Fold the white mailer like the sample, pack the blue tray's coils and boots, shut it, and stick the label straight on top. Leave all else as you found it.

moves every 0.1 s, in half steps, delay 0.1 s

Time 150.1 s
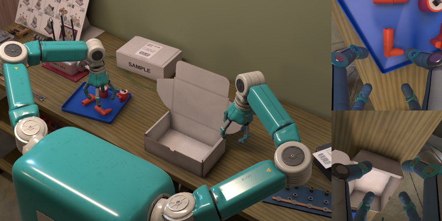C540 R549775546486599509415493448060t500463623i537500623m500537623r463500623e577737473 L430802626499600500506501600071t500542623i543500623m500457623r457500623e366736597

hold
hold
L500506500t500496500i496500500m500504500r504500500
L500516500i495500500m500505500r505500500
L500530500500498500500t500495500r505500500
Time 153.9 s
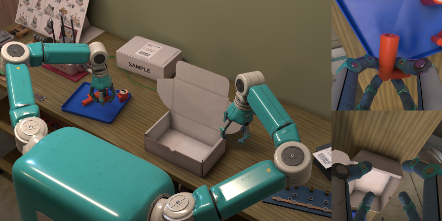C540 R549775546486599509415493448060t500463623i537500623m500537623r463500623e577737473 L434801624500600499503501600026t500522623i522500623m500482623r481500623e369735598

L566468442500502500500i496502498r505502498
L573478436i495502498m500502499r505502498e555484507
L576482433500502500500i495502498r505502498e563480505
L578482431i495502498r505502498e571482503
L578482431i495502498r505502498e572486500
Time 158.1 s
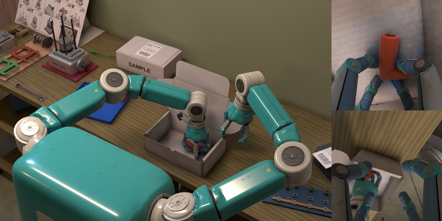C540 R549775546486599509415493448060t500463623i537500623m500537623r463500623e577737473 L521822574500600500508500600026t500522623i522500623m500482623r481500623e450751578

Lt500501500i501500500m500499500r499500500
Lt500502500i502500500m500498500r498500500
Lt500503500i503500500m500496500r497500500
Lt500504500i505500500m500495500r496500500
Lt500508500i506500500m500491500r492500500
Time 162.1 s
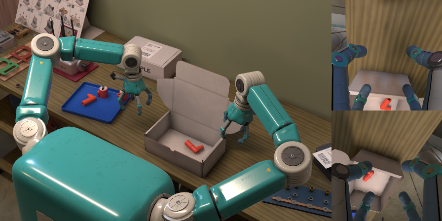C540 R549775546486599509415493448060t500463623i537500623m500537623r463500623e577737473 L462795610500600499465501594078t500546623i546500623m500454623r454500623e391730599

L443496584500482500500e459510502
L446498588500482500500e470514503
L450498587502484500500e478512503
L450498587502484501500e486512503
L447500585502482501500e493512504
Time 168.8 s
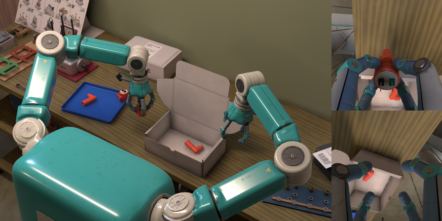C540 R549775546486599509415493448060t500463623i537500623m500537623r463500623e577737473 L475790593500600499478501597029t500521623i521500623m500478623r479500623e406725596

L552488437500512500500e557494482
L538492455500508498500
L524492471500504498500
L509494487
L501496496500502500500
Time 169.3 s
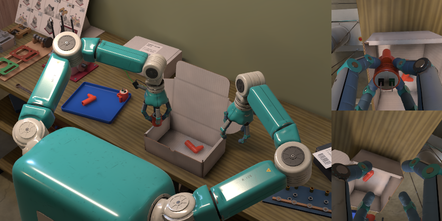C540 R549775546486599509415493448060t500463623i537500623m500537623r463500623e577737473 L486788580500600499485501599029t500521623i521500623m500478623r479500623e416725593

hold
hold
L500496498
hold
L507496494
L518498489
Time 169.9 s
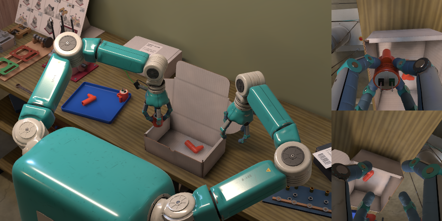C540 R549775546486599509415493448060t500463623i537500623m500537623r463500623e577737473 L487788580500600499486501599029t500521623i521500623m500478623r479500623e416725593

L538498480i474501486r527501485
L562498468
L580500457e580506459
L587500453e586508449
L588504455e582520449
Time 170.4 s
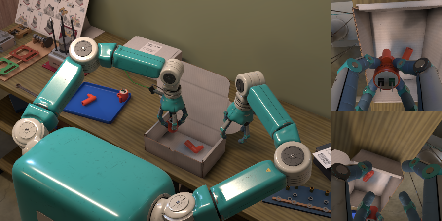C540 R549775546486599509415493448060t500463623i537500623m500537623r463500623e577737473 L504789571499600500486500599029t500521623i521500623m500478623r479500623e434727584

L580512459e578526448
L564528467500498500500i474501486r527501485
L544546477i474501486r527501485
L525562485i474501486r527501485
L512572491i474501486r527501485
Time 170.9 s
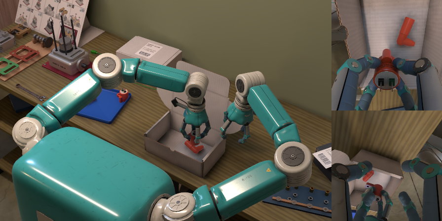C540 R549775546486599509415493448060t500463623i537500623m500537623r463500623e577737473 L520799564499600500485500599029t500521623i521500623m500478623r479500623e449736575

L504570493i474501486r527501485
L501560496i474501486r527501485e506526500
L500544498i474501486r527501485
L500532498i474501486r527501485
L500522498i474501486r527501485
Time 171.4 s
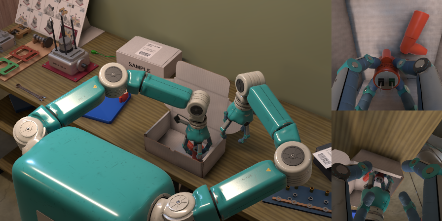C540 R549775546486599509415493448060t500463623i537500623m500537623r463500623e577737473 L521815563499600500486500599029t500521623i521500623m500478623r479500623e452744575

L500512498i474501486r527501485
L500504498i474502486r527501485
Li474502486r527502485
Li474502486r527502485
Li474502486r527502485
Li474502486r527502485
Lt500490496i486501495m500513495r515501494
Lt500501500i499500500m500501500r501500500
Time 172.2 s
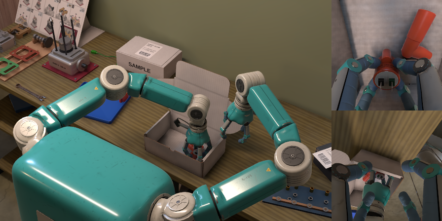C540 R549775546486599509415493448060t500463623i537500623m500537623r463500623e577737473 L521817563500600500486500599029t500521623i521500623m500478623r479500623e452746575

Lt500501500i501500500m500499500r499500500
Lt500502500i502500500m500498500r498500500
Lt500503499i503500499m500497499r497500499
Lt500508499i508500499m500492499r492500499
Lt500509500i509500500m500491500r491500500
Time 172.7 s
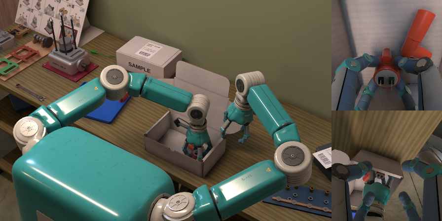C540 R549775546486599509415493448060t500463623i537500623m500537623r463500623e577737473 L521817563500600500486500599036t500525623i525500623m500475623r475500623e452746575

Li507500500m500494500r493500500
hold
Lm500499500
L498492499
L498482499
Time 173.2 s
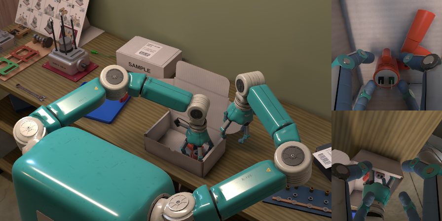C540 R549775546486599509415493448060t500463623i537500623m500537623r463500623e577737473 L521816563500600500486500599051t500533623i533500623m500468623r467500623e452745575

L498462500
L498442500
L496428501
L494420501e489458497
L492430502e489462497
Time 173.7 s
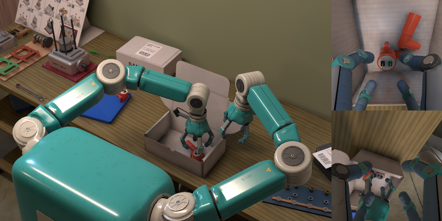C540 R549775546486599509415493448060t500463623i537500623m500537623r463500623e577737473 L520804564500600500485500599051t500533623i533500623m500468623r467500623e450740575

L494448501e493472496
L496470501
L498486500
hold
hold
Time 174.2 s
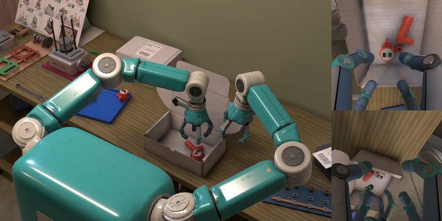C540 R549775546486599509415493448060t500463623i537500623m500537623r463500623e577737473 L519794564500600500485500599051t500533623i533500623m500468623r467500623e448733574

hold
hold
hold
L498500499
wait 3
L491496506500498500500t500508500i508500500m500491501r492500500
L479496514500494500500t500510500i510500500m500490501r490500500
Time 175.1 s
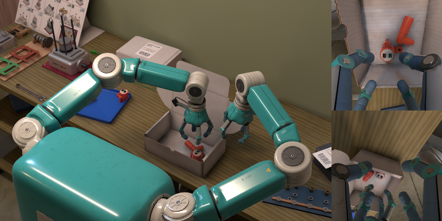C540 R549775546486599509415493448060t500463623i537500623m500537623r463500623e577737473 L519795565499600500485500599055t500535623i534500623m500466623r466500623e448733575

L461496526500488500500
L446498538500484500500
L430498551500480500500e434482550
L420496557500476500500e425476548
L416496558500474500500
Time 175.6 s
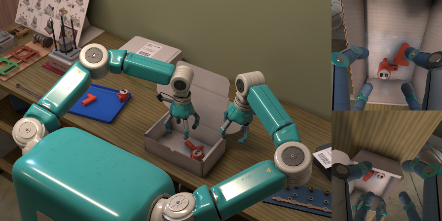C540 R549775546486599509415492448060t500463623i537500623m500537623r463500623e577737473 L503795576500600500469500595071t500543623i542500623m500458624r458500623e432729586

L416496560500474500500
L414498561500474502500e416490535
L414498561500474502500e416488527
L416496560500474500500e417490523
L417496562500474500500e418494519
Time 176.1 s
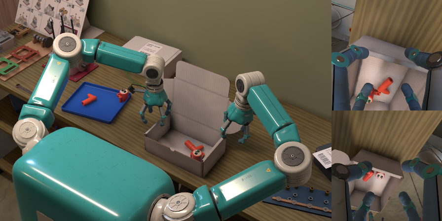C540 R549775546486599509415492448060t500463623i537500623m500537623r463500623e577737473 L480795593500600499447501585071t500543623i542500623m500458624r457500623e409726595

L417498564500474502500
L419498564500474502500
L420496566500474500500
L422496569500474500500e431506503
L425498572500474500500e440504499
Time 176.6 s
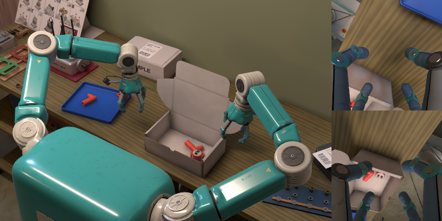C540 R549775546486599509415493448060t500463623i537500623m500537623r463500623e577737473 L458795611500600499427501569071t500543623i542500623m500458624r457500623e388727598

L428496574502474501500e448504497
L428496574502474501500e452508498
L428498574500476500500e456512499
L428500574500474500500e462512497
L431500571500474500500
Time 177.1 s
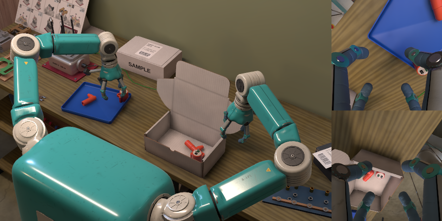C540 R549775546486599509415493448060t500463623i537500623m500537623r463500623e577737473 L438795631500600499413501549071t500543623i542500623m500458624r457500623e375729597

L437504563500472500500
L442510556500470500500
L446516549500466502500
L453520541500466502500
L461520533502470500500
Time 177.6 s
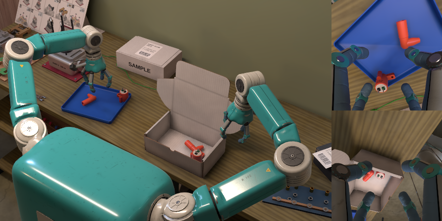C540 R549775546486599509415493448060t500463623i537500623m500537623r463500623e577737473 L423799646500600499402500522071t500543623i542500623m500458624r457500623e370734598

L468518527502474500500e496504501
L478512518500480500500
L488504511500488500500
L493502504500494500500
hold
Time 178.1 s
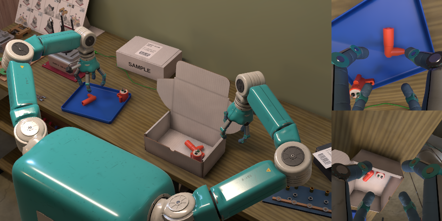C540 R549775546486599509415493448060t500463623i537500623m500537623r463500623e577737473 L418802650500600500400500506071t500543623i542500623m500458624r457500623e370735598

hold
hold
L500504498t500496500i496500500m500504500r504500500
L500514498500498500500t500495500i495500500m500505500r505500500
L500528500500496500500t500495500i495500500m500505500r505500500
L499540502500496500500t500495500i495500500m500506500r505500500
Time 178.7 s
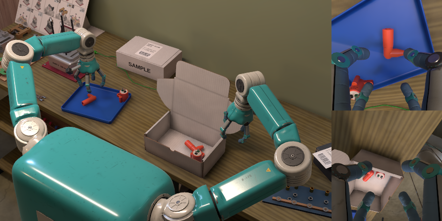C540 R549775546486599509415493448060t500463623i537500623m500537623r463500623e577737473 L418805650500600500400500505064t500539623i539500623m500461624r461500623e370736598

L499544502500496500500t500495500i495500500m500506500r505500500
L500544502500496500500t500495500i495500500m500506500r505500500
L500542500t500495500i495500500m500506500r505500500
L500538500t500495500i495500500m500506500r505500500
L498530500t500495500i495500500m500506500r505500500
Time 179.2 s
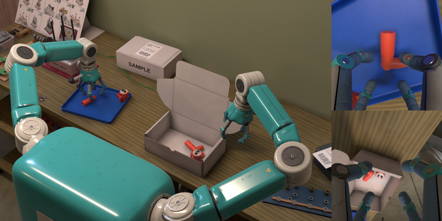C540 R549775546486599509415493448060t500463623i537500623m500537623r463500623e577737473 L418817651500600499400500502048t500531623i532500623m500469624r468500623e371742600

L500520498t500495500i495500500m500506500r505500500
L500510498t500495500i495500500m500506500r505500500
Lt500495500i495500500m500506500r506500500
Lt500495500i495500500m500506500r506500500
Lt500495500i495500500m500507500r506500500
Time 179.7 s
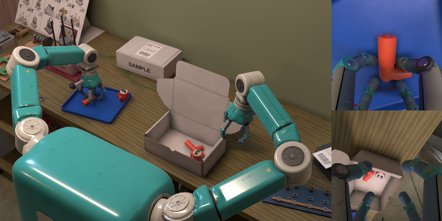C540 R549775546486599509415493448060t500463623i537500623m500537623r463500623e577737473 L418822651500600499400500502033t500524623i526500623m500477624r474500623e372743601

L500498498t500495500i495500500m500507499r506500500
Lt500500499i499500500m500507500r501500500
Lt500496498i494500498m500506497r505500498
Li494500497r506500497
Lt500494498i495500498m500504497r505500498
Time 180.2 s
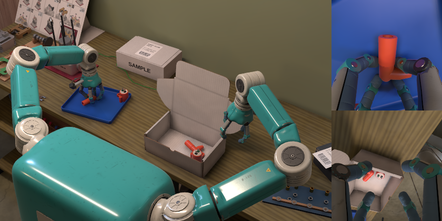C540 R549775546486599509415493448060t500463623i537500623m500537623r463500623e577737473 L418822651500600499400500502025t500522623i522500623m500483624r480500623e372743601

Lt500495498
Li497501499r503500499
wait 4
Li497501499r503501499
Li497501499r503501499
Li497502499r503501499
Li497502499r503501499
Li497502499r503502499
L500496498i497502499m500503499r503502499
L500488498i497502499r503502499
L500478498i496502499r503502499e499486496
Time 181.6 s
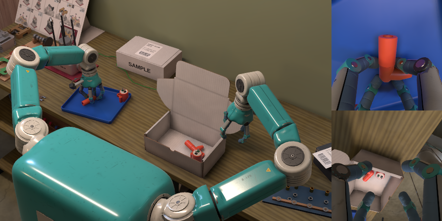C540 R549775546486599509415493448060t500463623i537500623m500536623r463500623e577737473 L418822651500600499400500502025t500522623i521500623m500483623r480500623e372743601

L498462500t500495498i496502499r503502499e499480494
L500450500502502500500i496502499r503502499e494480493
L498444499502510500500i496502499r503502499e492478492
L498440499500516500500i496502498r503502499
L498446499500524500500i496502498r503502499
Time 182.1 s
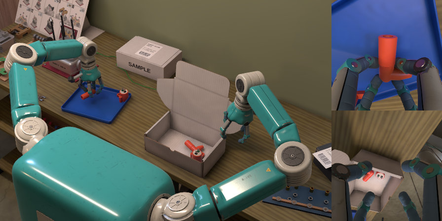C540 R549775546486599509415493448060t500463623i537500623m500537623r463500623e577737473 L417810651500600500400500507025t500522623i521500623m500483623r480500623e370737599

L501452498500530500500i497502498r503502499
L506458492500532500500i497502499r503502499
L514464482500534500500i497502499r503502499
L529470468500532500500i497502499r503502499
L540474455500530500500i496502499r503502499
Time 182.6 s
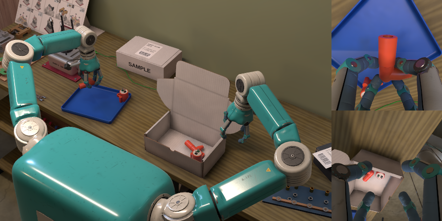C540 R549775546486599509415493448060t500463623i537500623m500537623r463500623e577737473 L420799649500600499406500535025t500522623i522500623m500483623r480500623e370734598

L555480439500528500500i496502499r503502499e509478494
L564484428500526500500i496502499r503502499
L569486423500524500500i497502499r503502499
L569488423500524500500i497502499r503502499
L571486422500526500500i497502499r503502499
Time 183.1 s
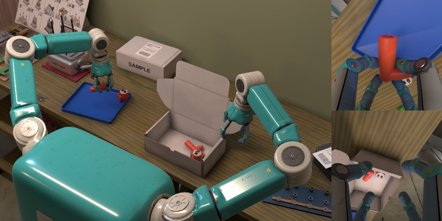C540 R549775546486599509415493448060t500463623i537500623m500537623r463500623e577737473 L436796632500600500418500557025t500522623i522500623m500483623r480500623e375730597

L571486422500526500500i497502499r503502499e541482500
L570486425500524498500i497502499r503502499e545480499
L569486423500524498500i497502499r503502499
L569486423500526500500i497502499r503502499
L569488423500526500500i497502499r503502499
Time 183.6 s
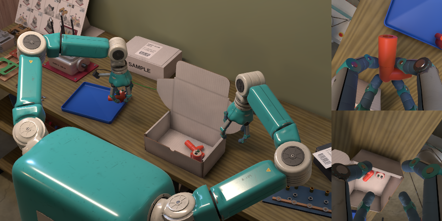C540 R549775546486599509415493448060t500463623i537500623m500537623r463500623e577737473 L456793611500600500434500575025t500522623i522500623m500483623r480500623e388726598

L570488425498524500500i497502499r503502499e566488494
L570486425500524500500i497502499r503502499e569486489
L569486423500526498500i497502499r503502499e571488486
L568486425500524498500i497502499r503502499e570492484
L560488435500522500500i497502499r503502499e564494482
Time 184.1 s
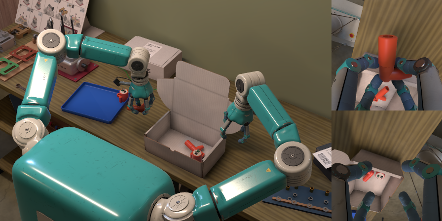C540 R549775546486599509415493448060t500463623i537500623m500537623r463500623e577737473 L476790591500600500453500588025t500522623i522500623m500483623r480500623e406723595

L548490445500518500500i497502499r503502499
L533492461500512498500i497502499r503502499
L522492474500508498500i497502499r503502499
L511494487i497502499r503502499
L503496495i497502499r503502499
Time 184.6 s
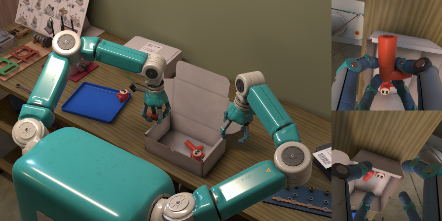C540 R549775546486599509415493448060t500463623i537500623m500537623r463500623e577737473 L486788580500600500465500594025t500522623i522500623m500483623r480500623e416723592

Li497502499m499503499r503502499
L498498499i497502499m499503499r503502499
L500498498i497502499m499503499r503502499
L506502499500496500500i497502499m499503499r503502499
L516506500500490500500i497502499m499503499r503502499
L533512500500480502500i497502499m499503499r503502499
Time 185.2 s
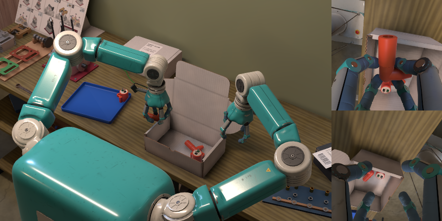C540 R549775546486599509415493448060t500463623i537500623m500537623r463500623e577737473 L488789580500600499463501593025t500522623i522500623m500483623r480500623e418723591

L546518501500474500500i497502499m499503499r503502499
L548530502500474500500i497502499m499503499r503502499
L542542504500476500500i497502499m499503499r503502499e546522486
L533554506500482500500i497502499m499503499r503502499
L523564509i497502499m499503499r503502499
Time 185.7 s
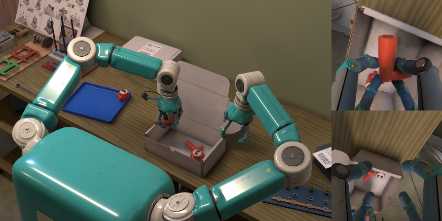C540 R549775546486599509415493448060t500463623i537500623m500537623r463500623e577737473 L499798581500600500444500583025t500522623i522500623m500483623r480500623e429729588

L513572511500496500500i497502499m499503499r503502499
L507570511i497502499m499503499r503502499
L506560507i497502499m499503499r503502499e513534503
L503548503i497502499m499503499r503502499e510522500
L500534500i497502499m499503499r503502499
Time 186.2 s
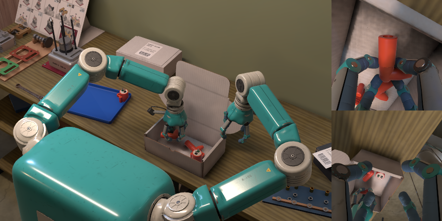C540 R549775546486599509415493448060t500463623i537500623m500537623r463500623e577737473 L502816584500600499441500581025t500522623i522500623m500483623r480500623e434740589

L500524500i497502499m499503499r503502499
L500514498i497502499m499503499r503502499
L500508498i497502499m499503499r503502499
L498502499i497502499m499503499r503502499
Li497502499m499503499r503502499
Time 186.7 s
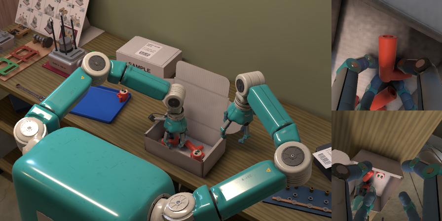C540 R549775546486599509415493448060t500463623i537500623m500536623r463500623e577737473 L502822584500600500442500581025t500522623i522500623m500483623r480500623e435742590

Li497502499m499503499r503502499
Li497502499m499503499r503502499
Lt500496499i497502499m499502499r502501499
Lt500499500i499501500m500501500r501500500
Lt500501500i501500500m500499500r499500500
Lt500502500i502500500m500498500r498500500
